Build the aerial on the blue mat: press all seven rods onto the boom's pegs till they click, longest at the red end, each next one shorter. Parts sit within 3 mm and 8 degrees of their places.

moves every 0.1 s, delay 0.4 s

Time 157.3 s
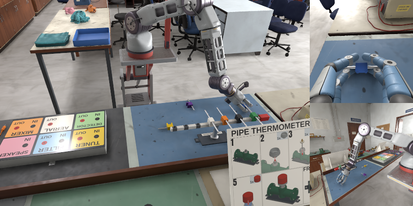C536 R625674483574566513517500401000t518490642i518506641m482519646r482481646e548549507

R471452489m500496500r500503500
R462452484t500499500m500496499r500504499
R455457477m500495499r500505498
R451463473
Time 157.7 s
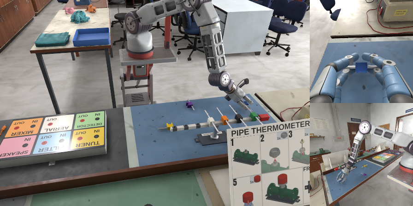C536 R623668483574566513517500401011t518485646i518513645m482521647r482479647e545543508

R448471468m500495498r500506498
R447477465m500494498
R447484462r500506498
R448489460m500494498r500507498
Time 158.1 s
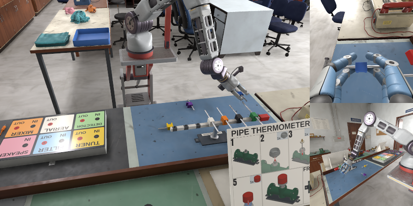C536 R609648476574566513517500401019t518482646i518518646m482520648r482479648e531526509

R449495457m500493498
R450500455
R451505453m500493497r500508498
R454509452m500492497
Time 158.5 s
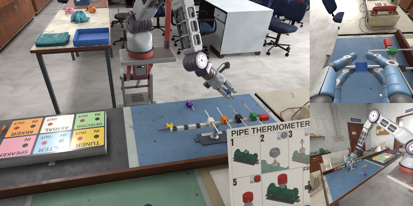C536 R586638462574566513517500401020t518482646i518518646m482520647r482480647e515520505

R459514454
R466516459r500509497
R477514471m500492497
R487510482m500491497r500510497
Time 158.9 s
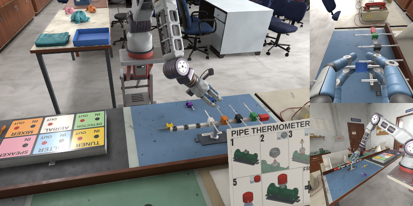C536 R564637444574566513517500402020t518482646i518518646m482520647r482480647e501524496

R495506492
R498504497r500510497
Rm500490497r500511497
hold
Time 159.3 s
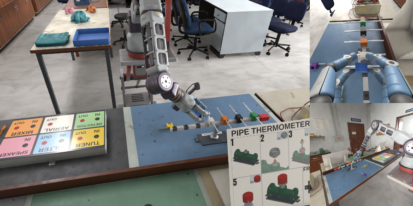C536 R549643427574566514518500402020t518482646i518518646m482520647r482480647e493535486

hold
R501503500500500499500m500489497r500511496
R502507501501499498500r500512496
R502510501
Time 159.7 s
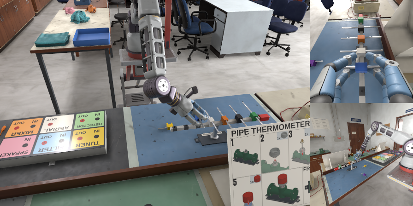C536 R548645425574566513517500402020t518482646i518518646m482520647r482480647e492538485

R501510500m500488497
R500509500r500512496
R500508500t500498500i500502500m500489496r500510496
R500506500t500494500i500506500m500493496r500506496
R500505500t500491500i500509500m500498497r500501497
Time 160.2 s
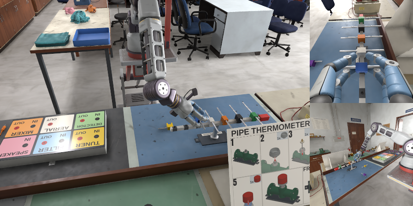C536 R549647426575565514518501402020t518482646i518518646m482520647r482481647e492540484

Rt500491500i500509500m500501497r500498497
Rm500503498r500497498
Rm500504499r500496500
Rm500505501r500495501
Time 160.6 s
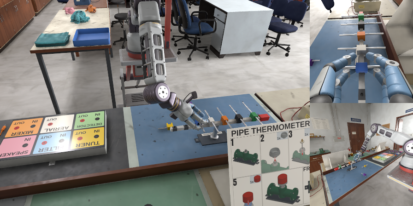C536 R549650425575565514518500402023t518480646i518520646m482520647r482480646e492542483

Rm500506502r500494502
Rm500505502r500495502
R496498499
R490494498
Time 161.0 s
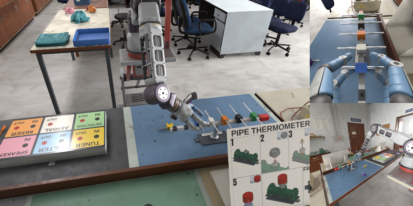C536 R549651425575565514518500402041t518471646i518528646m482522644r482477644e492543482

R488489498
R493485499
R501485500
R508487501
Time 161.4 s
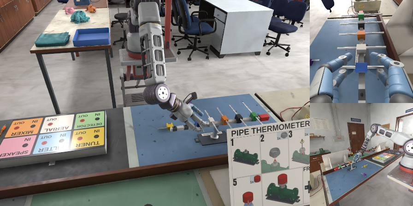C536 R548651425575565514518500402041t518471646i518529646m482528646r482471646e492543483

R510493502
R508500501
R504506501
R502510500
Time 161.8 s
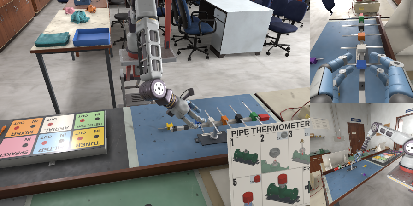C536 R545645425575565514518500402041t518471646i518529646m482529646r482471646e490539484

R500510500
R500512500
R499512501m500501501
R499512501r500502501
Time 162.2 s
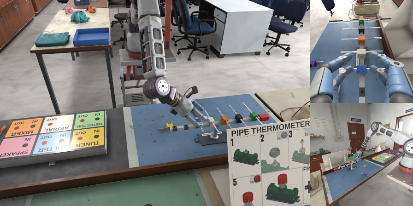C536 R548645425575565514518501402041t518471646i518529646m482529646r482471646e492538485

Rm500502502
Rm500503502
Rr500503501
R499508501
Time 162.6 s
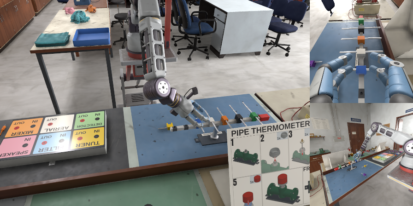C536 R549645425575564514519500402041t518471646i518529646m482527646r482469646e492539484

R499499501m500504502
R497493503500505503500m500504502r500503500
R493488505499512506500
R489489508499520511500m500501500r500500499
R484496511500528515500m500499499r500499500
R481501514502533518500m500498499
R479505516505535519500r500499500
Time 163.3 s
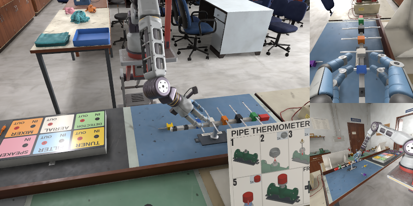C536 R548644425574566512516500401041t518471646i518529646m482530648r482472647e492537485

R481507514506533518500
R483507512506529515500
R486507510506525512500
R488507509507522510500
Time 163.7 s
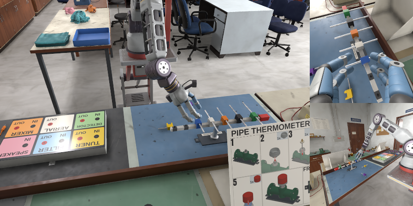C536 R542642429560579487479501402041t518471646i518529646m482530647r482472647e493520497

R489508508507520509500
R488509507507520508500
R488511508508521507500
R486514510511523507500
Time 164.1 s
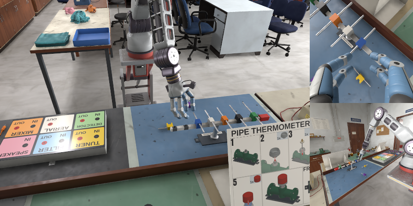C536 R534646434534591475440501420041t518471646i518529646m482529647r482471647e498513505

R484518511513526507500
R482525511514529507500
R483529510514528506500
R488527507510520504500
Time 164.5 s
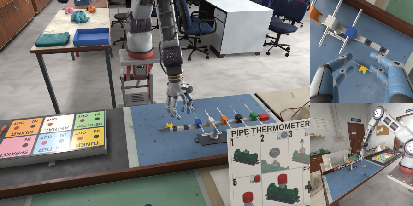C536 R528649438516596478419500441041t518471646i518529646m482529647r482471647e501513506

R493520504506512502500
R498513502
R499507501
hold
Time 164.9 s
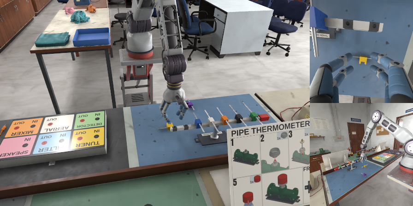C536 R521659443502600495403500476041t518471646i518529646m482529647r482471647e503520500

hold
hold
R501509500
R501518500
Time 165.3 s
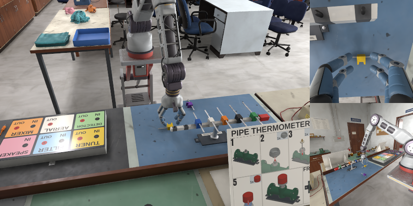C536 R519666444500600500401500486041t518471646i518529646m482529647r482471647e504525496

R501522500
R500519500t500501500i500499500m500498500r500502500
R500516500t500505500i500495500m500494500r500505500
R500512500t500508500i500492500m500491500r500509500
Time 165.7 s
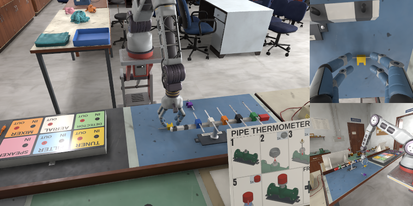C536 R519668444500600500401500486041t518471646i518529646m482529647r482471647e504526496

R500506500t500505500i500494500m500494500r500505500
R500502500t500505500i500495500m500494500r500505500
Rt500504500i500495500m500496500r500504500
R500501500t500504499i500494498m500493498r500507498
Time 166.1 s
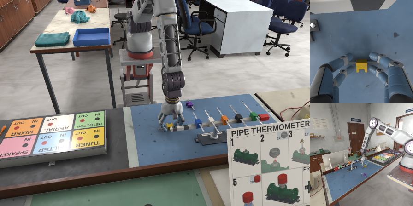C536 R519676444500600500401500486036t518474646i518526646m482526647r482474647e505531492

Rt500508497i500487495m500485494r500515495
Rt500513494i500480491m500477489r500523490
R500499500t500513494i500482492m500476489r500524489
R500497500501498499500t500507497i500490496m500477490r500524490
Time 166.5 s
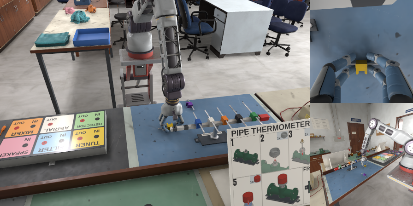C536 R519677444500600500401500486023t518481646i518520646m482521647r482479647e505532491

R501495499501495497500t500491505i500514507m500499501r500502501
R501493498502490494500
R502493497503484490500t500492504m500499501
R502493496503480486500r500504499
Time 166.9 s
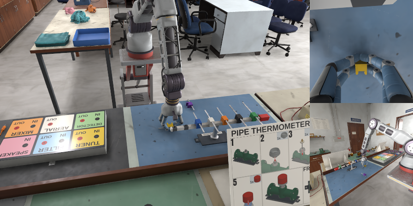C536 R520677444500600500401500486000t518491642i518504640m482519646r482480646e505533491

R503494496501478483500m500496499
R504494496498477481500r500505499
R505495496495477480500m500495499r500505499
R505495496492478479500
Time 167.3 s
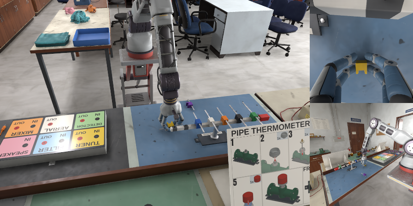C536 R520674443510599504406511469018t518483647i518517646m482521647r482479648e502531491

R506495496489478479500m500494499r500506498
R506496497485480480500m500494498
R507497498482481480500m500493498
R507497498479483482500r500506498
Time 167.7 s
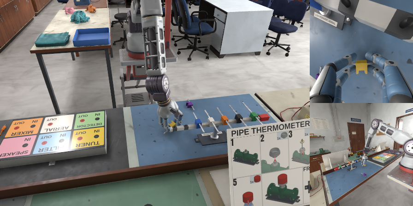C536 R523671442535593507426532440019t518482647i518517647m482521648r482480648e494532489

R508497499477485484500m500492498r500507498
R508498500476487487500m500492497r500507497
R507501501477489490500
R504504502482493493500m500491497r500508497
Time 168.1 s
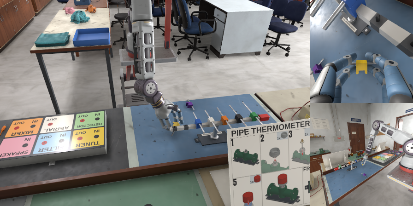C536 R526669440559581500457532416019t518482647i518518647m482520648r482480647e487535486

R502505502488496496500m500491497
R501505501494498498500
R500504501
Rm500490497r500509497
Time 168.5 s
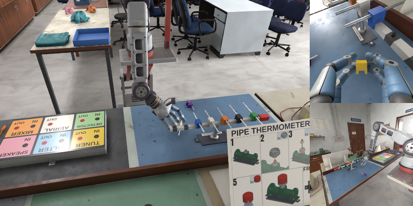C536 R530669440572568487476507403019t518482647i518518647m482520647r482480647e483537484

Rr500510497
Rm500490496
hold
Rm500489496r500511497
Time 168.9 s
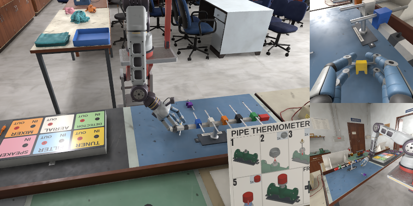C536 R530670440574565483478500402019t518482647i518518647m482520647r482480647e483540483

R498504500
R495507501
R492508502r500512497
R491506502t500498500i500502500m500490497r500511497
R493505501t500494500i500506500m500494497r500507497
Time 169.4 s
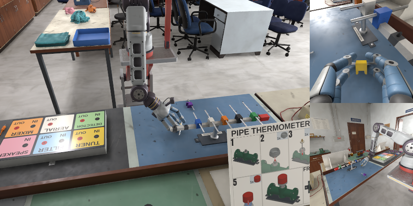C536 R530670440574565483478500402019t518482647i518518647m482519646r482480647e482540483

R496504501t500491500i500509500m500499498r500502497
Rt500491500i500510500m500503498r500499497
Rm500504499r500497498
Rm500505500r500496499
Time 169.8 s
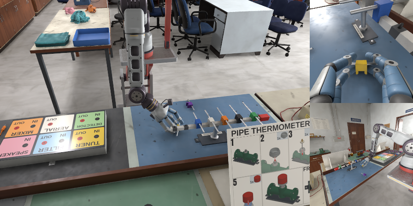C536 R527673441574565483478500402020t518482647i518518647m482519646r482480647e480542482

Rm500506501r500495501
Rm500505502r500494502
Rt500502500i500498500m500501501r500498502
R498500500500499500500t500506500i500494500m500495501r500503501
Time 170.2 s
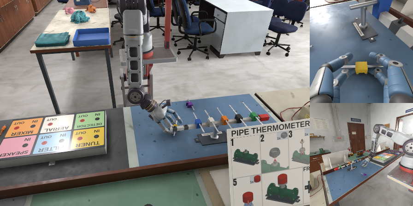C536 R526674441574565483478500402039t518472647i518528647m482522645r482478645e480543481

R497499501499499499500t500509500i500491500m500491501r500508501
R498499501499499499500t500505500i500495500m500496500r500505500
Rt500505500i500495500m500495500r500505500
Rt500502499i500497499m500496499r500503499
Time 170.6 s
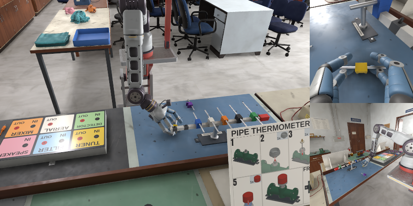C536 R526674441574565483478500402041t518472647i518529647m482527646r482473646e480543481

Rt500507497i500490496m500488496r500511496
Rt500512495i500482493m500480492r500519493
Rt500515494i500478491m500475489r500525490
Ri500485494r500524490
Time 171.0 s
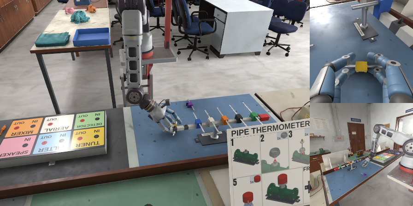C536 R525674441575564484479499402026t518479647i518522647m482521647r482478647e479543481

R500499500t500491505i500512506m500499501r500502501
R500494501t500490505
R501486501500499500500
R502472501500496500500r500504500
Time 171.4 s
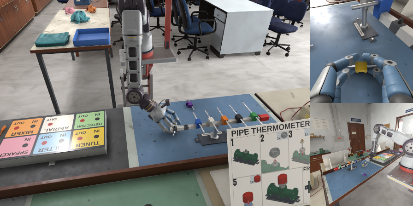C536 R525674441575564484479499402000t518491642i518506641m482519646r482480646e479543481

R503459500500492500500m500496499r500504499
R504449494500489500500r500505499
R506448485501486500500m500495498r500505498
R509456475501484500500m500494498
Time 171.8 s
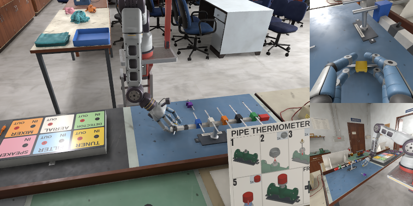C536 R526671442575564484480499402016t518483647i518516646m482521648r482479648e479541482

R512469468501484500500r500506498
R514485465500487500500m500494498
R515496467500490500500m500493498
R512503477500494500500r500507498
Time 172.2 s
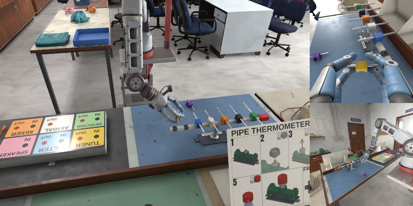C536 R527652439577564495494499400019t518482647i518517647m482521648r482480648e479529490

R507504487500497500500m500493498
R503503495m500492498
Rr500508497
R500501500
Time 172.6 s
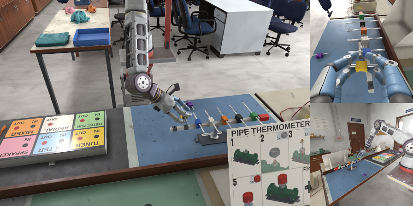C536 R533643426575565511514500401019t518482647i518517647m482520647r482480647e483534486

Rm500491497r500509497
hold
hold
R499503499500499497500m500490497r500509497
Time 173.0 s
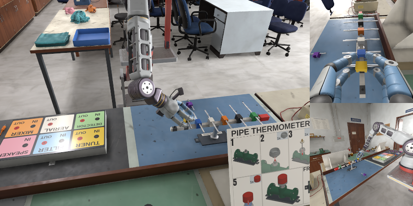C536 R535645423575565513517500401019t518482647i518517647m482520647r482480647e484538484

R498507499500498494500
R498510500500498495500m500489497r500510497
R500509500
R501509500m500489496
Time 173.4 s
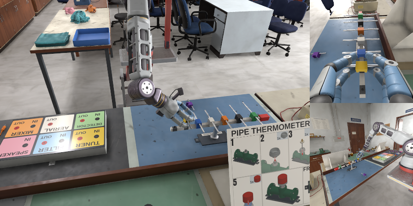C536 R535645423575565513517500401019t518482647i518517647m482520647r482480647e484538484

R500508500t500498500i500502500m500490496r500509497
R500506500t500495500i500505500m500494497r500505497
R500504500t500492500i500509500m500498497r500501497
R500503500t500491500i500510500m500503498r500497498
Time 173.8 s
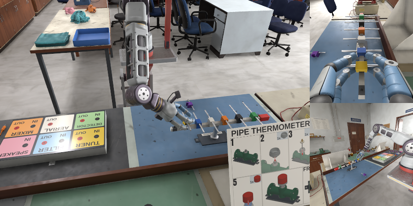C536 R534648423578560514519499402019t518482647i518517647m482520647r482480647e483543481

Rm500504498r500496498
Rm500505499r500495499
Rm500506501r500495501
R499499500m500506502r500495502
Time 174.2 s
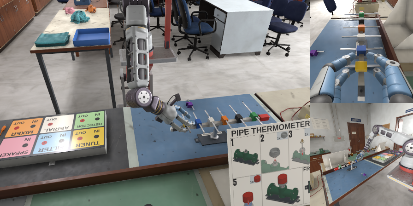C536 R534651423578560515519499402028t518478647i518522647m482520646r482479646e483545480

R495496499
R491493499
R492488499
R497485500
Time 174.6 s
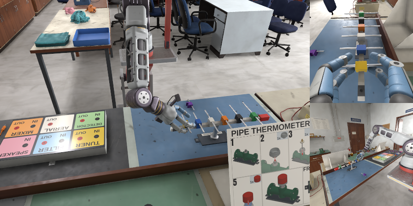C536 R534651423578560514519499402041t518472647i518529647m482525645r482474645e483545480

R504486501
R510490502
R510497501
R506503501
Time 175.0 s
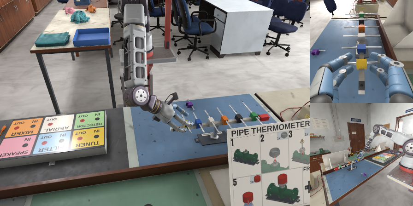C536 R531648423578560514519499402041t518471647i518529647m482529646r482471646e481543481

R502509500
R501510500
R500512500
R500514501m500501501
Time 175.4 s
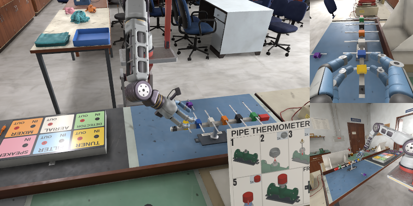C536 R534644423578560514519499402041t518471647i518529647m482529646r482471646e483540483

Rr500501501
Rm500502502
hold
Rm500503502
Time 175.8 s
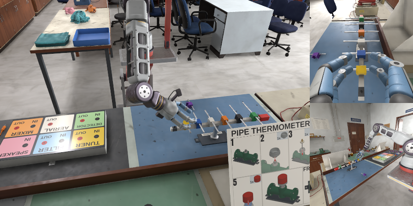C536 R535645423579560514519499402041t518471647i518529647m482528646r482470646e483542482

R500512501r500502502
R500505501
R500497502500500501500m500504502
R502491508499500504500
R504487517498500507500
R508492532497500514500m500499499r500500499
R512501546496500520500m500498499r500499499
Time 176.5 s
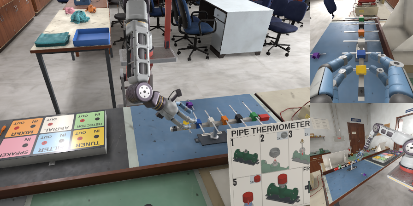C536 R535645423578560514519499402041t518471647i518529647m482528646r482471647e483541482

R515506556496499523500
R515510557496499523500
R516513558496499523500
R516515558496499522500
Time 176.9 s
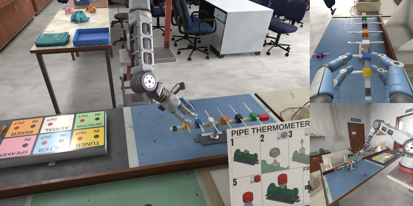C536 R536642430571569513519499402041t518471647i518529647m482531648r482472648e486531488

R516516558496500521500
R516517556496500520500
R515518554496499518500
R514520549496499517500
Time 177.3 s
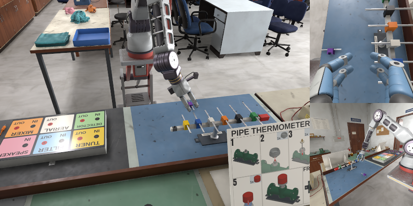C536 R543647453545589509520500402041t518471647i518529647m482529647r482471647e499515503

R512522542497500514500
R510523534498501511500
R505519522499501507500
R503514511500500504500
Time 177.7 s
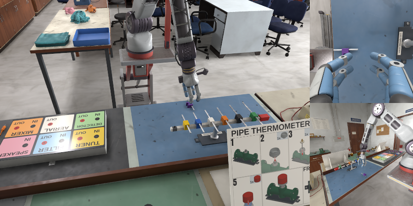C536 R549654477518598503520500402041t518471647i518529647m482529647r482471647e514510516

R500509503
R500505500
hold
hold
